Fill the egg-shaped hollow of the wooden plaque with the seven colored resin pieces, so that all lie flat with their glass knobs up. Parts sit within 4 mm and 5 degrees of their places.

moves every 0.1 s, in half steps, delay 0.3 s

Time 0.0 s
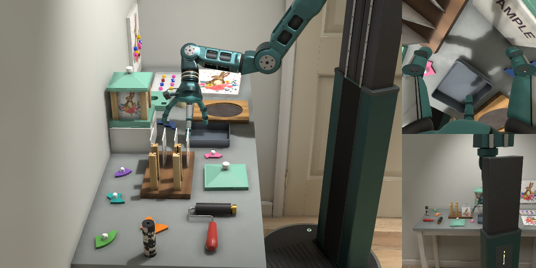C529 R487725682489599489490510599148t500416653i573542653m427542653e557669694

hold
R500498500501498504500t500506500i495497500m505497500
R502492500504494509500t500512500i490494500m510494500
R508480500510482525500t500511500i490494500m510494500
R515464497518468545500t500509500i491495500m509495500
R525450481525454559500t500506500i491495500m509495500
R533442458532440565500t500505500i491495500m509495500
R536444437538432565500t500505500i491495500m509495500
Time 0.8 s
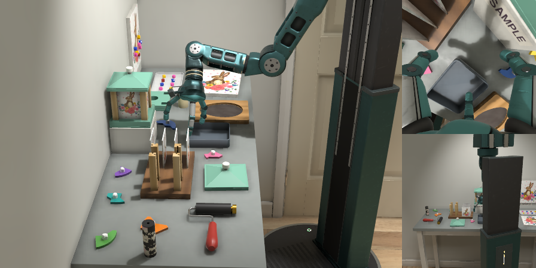C529 R488722682476597493480502598127t500428653i562536653m438536653e561671694

R535450422541426559500t500507500i491495500m509495500
R534456420545422552500t500508500i490494500m510494500
R535460422550420547500t500508500i490494500m510494500
R539462425553420544500t500508500i490494500m510494500
R542464428554422540500t500508500i490494500m510494500
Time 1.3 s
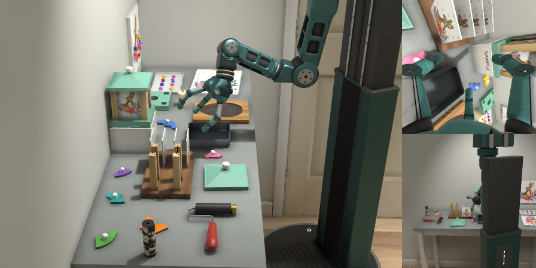C529 R495707667430570490441450563100t500438653i549528653m451528653e586679687

R543468430557422538500t500508500i489494500m511494500
R545470433559422537500t500510500i489494500m511494500
R546470435561422535500t500512500i489493500m511493500
R548470436561424535500t500512500i489493500m511493500
R554468439561424535500t500513499i490494499m510494499
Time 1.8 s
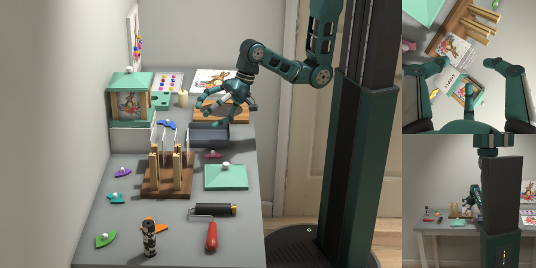C529 R506697646422552464451415481067t500451653i533519653m467519653e597680687

R558466440563424538500t500513499i494497499m506497499
R566464440563426538500t500513500i496498500m504498500
R572462439559428537500t500501499i498499499m502499499
R568462446552438533500t500506497i488493495m512493495
R557468458541450528500t500503500i499500500m501500500
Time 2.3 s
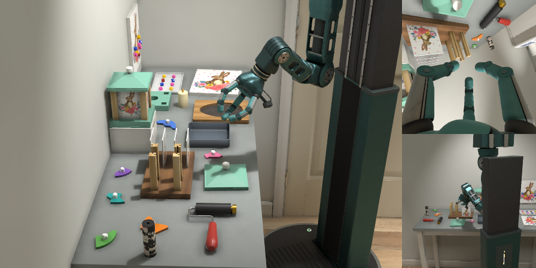C529 R522688629438556444516440422033t500471652i519511652m481511652e598680688

R541478473528466521500t500502501
R524486485516480512500t500501501
R510494494t500503499i497498498m503498498
Rt500509496i487493493m513493493
Rt500500501i499500500m501500500
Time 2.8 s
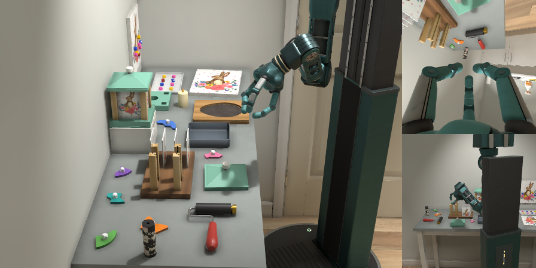C529 R537680617450564442563482425024t500477652i516509652m484509652e597680686

R500500500500500500500t500503499i497498499m503498499
Rt500497502i509505504m491505504
hold
B501500503
Rt500499501 B502500509
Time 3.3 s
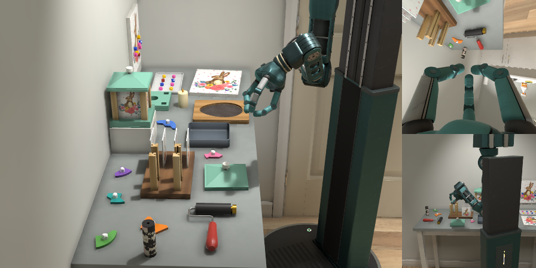C529 R538680617450564442565483426013t500482651i511506650m489506650e597680686

B504500519
B506500528
B508500537
B510500545
B511501554
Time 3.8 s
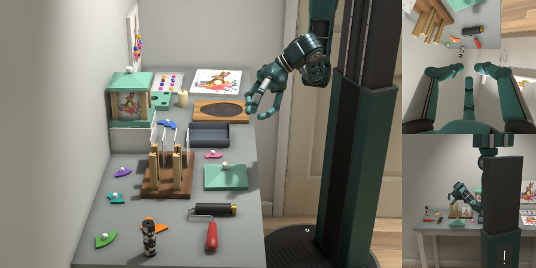C529 R540679614453564440568483429025t500479652i518510652m482510652e597680685

R501502498 B513501560
B514501565
R501500498500498500500 B515501570
B516501575
B517501578
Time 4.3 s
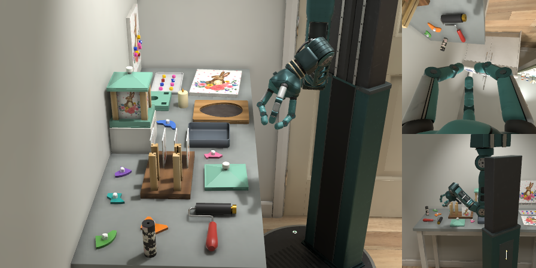C529 R552680598465564432580483443025t500479653i518510652m482510652e594680680

B518501580
B518501582
B518501582
B517501581
B517501579
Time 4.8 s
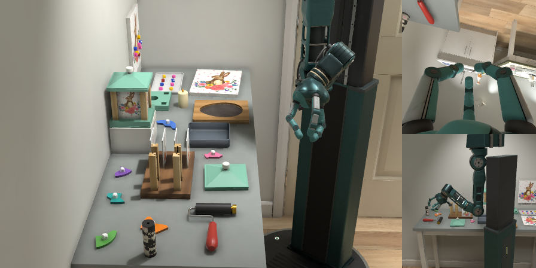C529 R574680579487564425594483469025t500479653i518510652m482510652e591680670

B516501575
B516501571
B514501566
B513501559
B511501552
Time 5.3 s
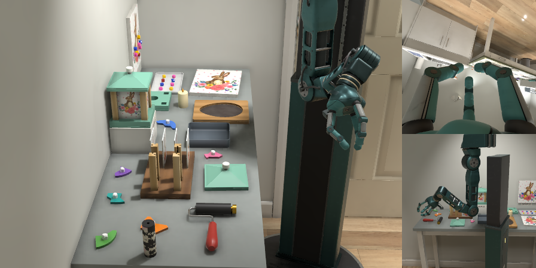C529 R602680567509564424599483498025t500479653i518510652m482510652e591680659

B510501545
R499500503 B508501536
B506501527
R498500501 B504501518
B502501509
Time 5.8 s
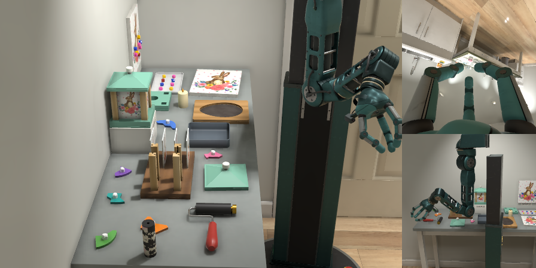C529 R622680564525564428597483518025t500479653i518510652m482510652e593680651

R498498501500502500500 B502500499
B506500488
B513500476
B520500463
R496504493 B525499451
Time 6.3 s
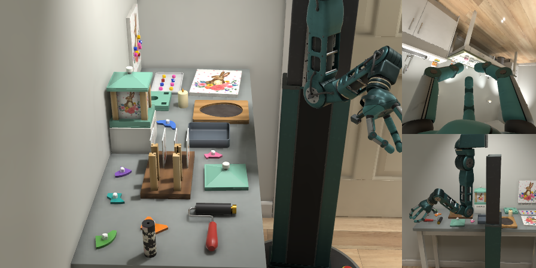C529 R626680563527564428596483521025t500479653i518510652m482510652e594680649

B530499441
R497500497 B535498434
B538498428
R497500499 B540497423
B541497421
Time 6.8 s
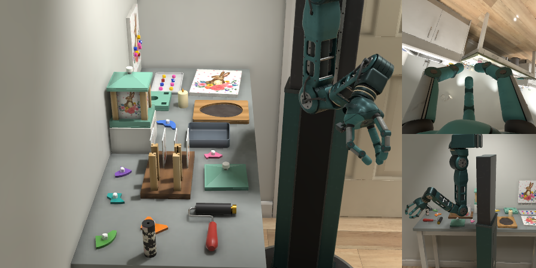C529 R605680547515564425598483505025t500479653i518510652m482510652e589680639

B542497420
B542497421
B541497423
B537497429
B534497436
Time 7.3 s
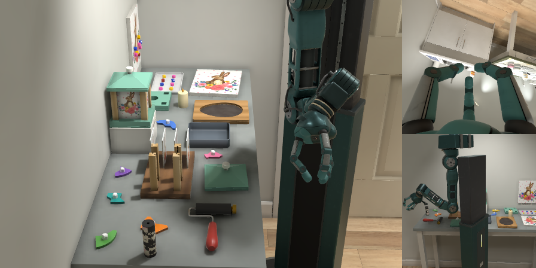C529 R564680528493564424596483477025t500479653i518510652m482510652e574680621

B529498446
B525498457
R503498502 B519499467
B512499478
R504498500 B506499489
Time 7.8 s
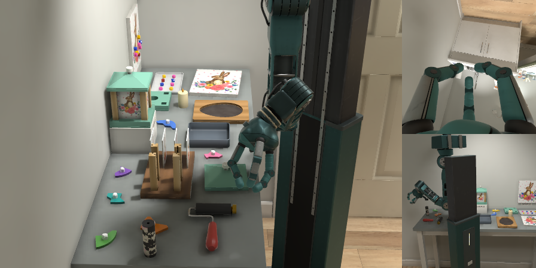C529 R525680523475564428588483455025t500479653i518510652m482510652e557680609

R506498501 B502499494
B501499489
B502499478
B503499467
B504499458
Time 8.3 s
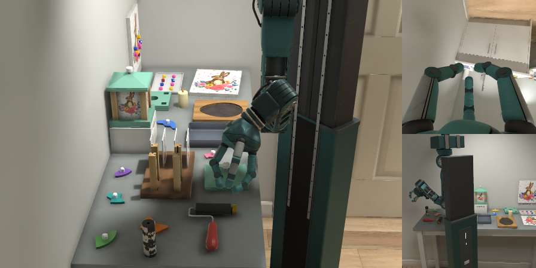C529 R516680523471564429585483449025t500479653i518510652m482510652e551680606

R496502500 B505499449
B506499442
B507499435
R499498502 B508499430
B508499426
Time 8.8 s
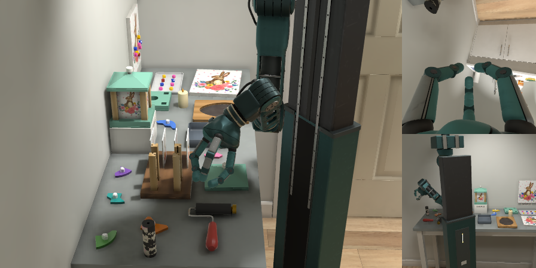C529 R500680530460564435576483437025t500479653i518510652m482510652e548680608

B508499423
B508498421
B508498421
B508498423
B507498426
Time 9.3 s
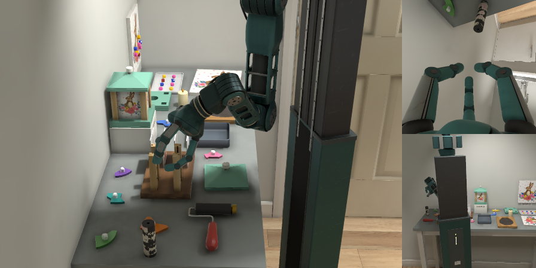C529 R473680551444564448555483419025t500479653i518510652m482510652e542680611

B507498430
B506498435
B506498442
B505499449
R502500500 B504499457
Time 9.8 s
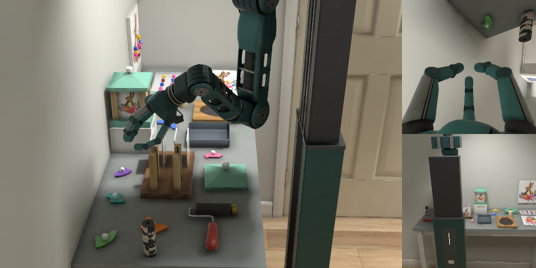C529 R454680578431564466530483406025t500479653i518510652m482510652e536680617

B503499467
B502499476
R501500497 B500499487
hold
hold
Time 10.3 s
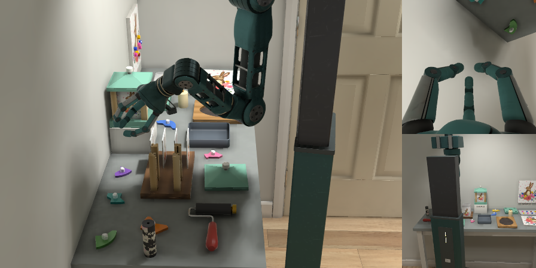C529 R446680596427564478515483403025t500479653i518510652m482510652e534680621

hold
hold
hold
R500504500 B500500500
R500516500e500516500
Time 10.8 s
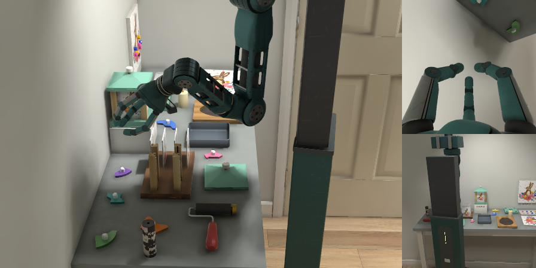C529 R446680597426564479513483402025t500479653i518510652m482510652e534680622

R500532500e500534500
R500542500e500542500
R500542500e501542502
R500536500e497540499
R500520500e497526497
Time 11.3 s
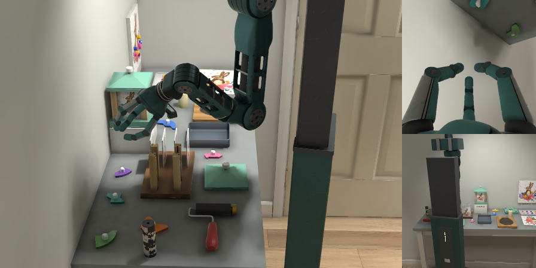C529 R446685597426564479513483402025t500479653i518510652m482510652e534683622

hold
R500500500
hold
hold
R500502500
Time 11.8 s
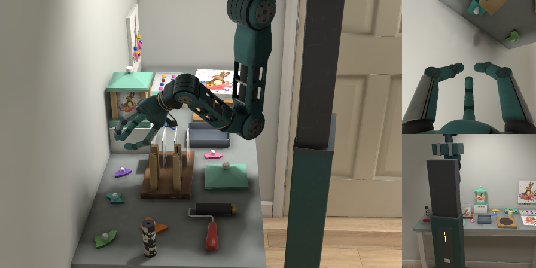C529 R446691597426564479513483402025t500479653i518510652m482510652e534691621

R498506494501498497500
R493512486502498495500
R482528464505494490500
R473544444506490483500
R467558427510488475500
R463566416515488471500
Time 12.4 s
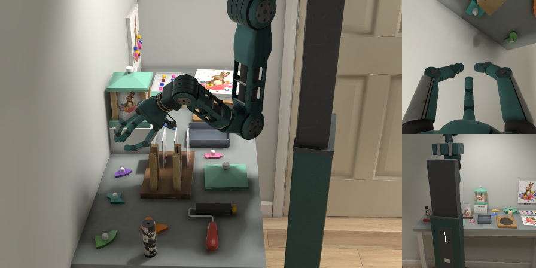C529 R446692595428566479514484402025t500479653i518510652m482510652e533691621

R461570412519486465500
R465568411522486460500
R475564415523484458500
R486558420523484458500
R495548427521484458500
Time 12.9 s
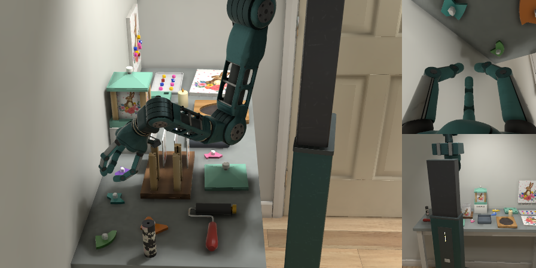C529 R437709576448583481521491403025t500479653i518510652m482510652e517688607

R500536436517484460500
R502530446516486462500
R501532463511490472500
R501536478505494483500
R502530493
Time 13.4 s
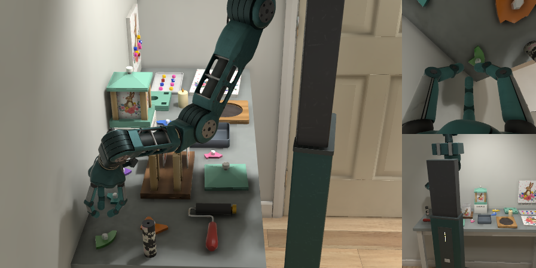C529 R434723555486599495534500406025t500479653i518510652m482510652e496673586

R502516499
R503508501
hold
R500502500
hold
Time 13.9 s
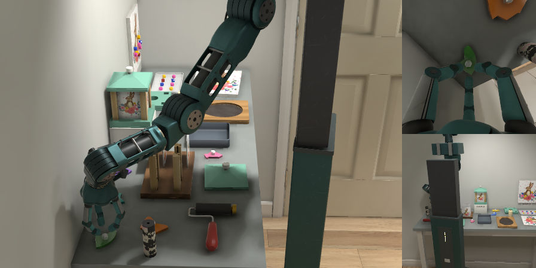C529 R435730549500600500538500408025t500479653i518510652m482510652e489662578

hold
hold
hold
R501508504
R499516504
R499522503
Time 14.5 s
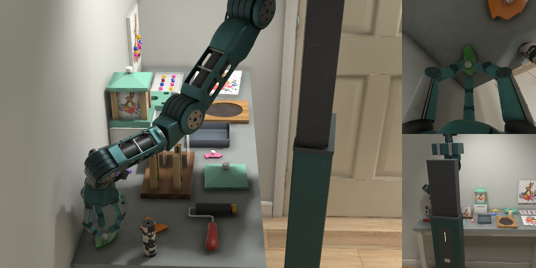C529 R435731549500600500538500408025t500479653i518510652m482510652e489663578

R498522501
R500520500
R501516502
R500510500
R500504500t500503500i498499500m502499500
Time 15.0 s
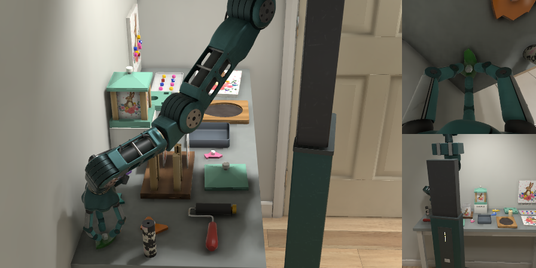C529 R435736550500600500538500408025t500479653i518510652m482510652e488662578

Rt500505500i496498500m504498500
Rt500505500
Rt500505500i496498500m504498500
Rt500505500i496498500m504498500
Rt500500499i496498500m504498500
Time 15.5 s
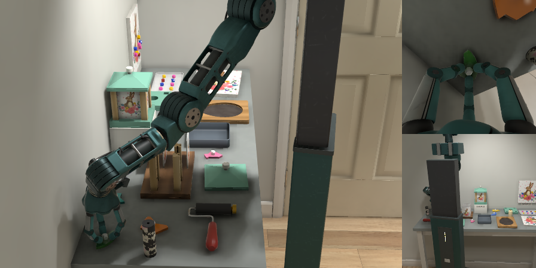C529 R435738550500600500538500408019t500483653i516509652m484509652e487661577

Rt500499499i496498500m504498500
Rt500505498i496498498m504498498
Rt500510496i491495494m510494494
Rt500514494i485491490m515491490
Ri484491490m516491490
R500492500
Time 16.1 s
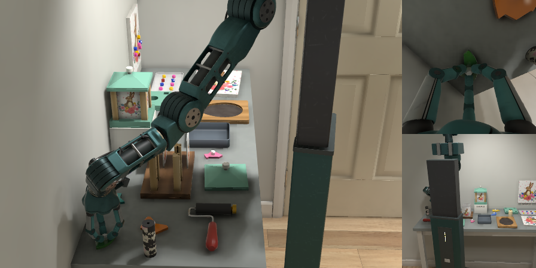C529 R435737550500600500538500408011t500486652i512507653m488507653e488661577

R500482500
R499466503492506503500i485492491m515492491
R500454506481516505500
R507458519469522507500
R510466528461526510500
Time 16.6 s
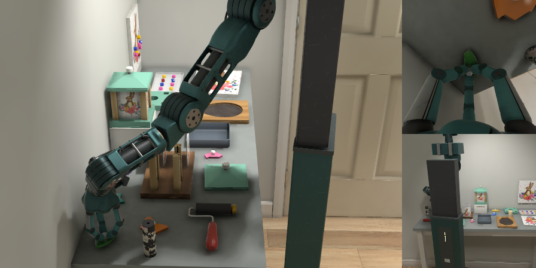C529 R435736550500600500538500408009t500488652i511507652m489507652e488662578

R511468534457530511500
R505456549454534515500
R503444565450536516500
R502436580451536518500
R501430591454536519500
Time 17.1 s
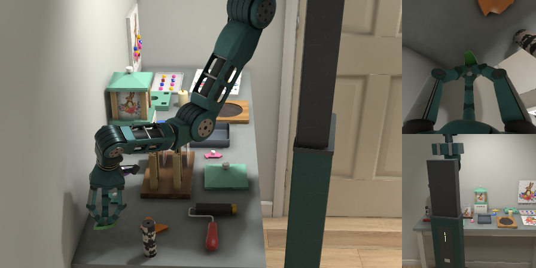C529 R436725554489595472520475405009t500488652i511507652m489507652e497677593

R505432594459536517500
R507440595465534515500t500512494i485493491m515493491
R512450598471534513500i485493491m515493491
R518458602472534510500i485493491m515493491
R528466607472536506500i485493491m516493491
